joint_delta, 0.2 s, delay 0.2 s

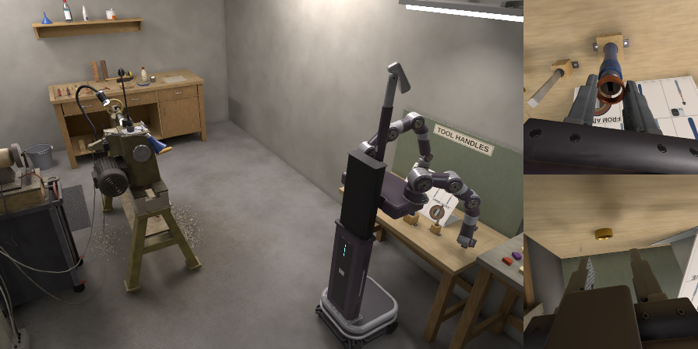R joints 30 93 25 59 129 53 3, 521 -293 57, 77 28 -57, -34 94 0, 48. L joints -17 42 16 100 1 22 -1, 436 70 280, 0 0 -100, 30 95 0, 34. Torso joints 846. Base. Camera -1439 -1228 1524, 42 76 -49, 88 -48 0

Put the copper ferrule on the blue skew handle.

L500532511482501474498490 B500500500
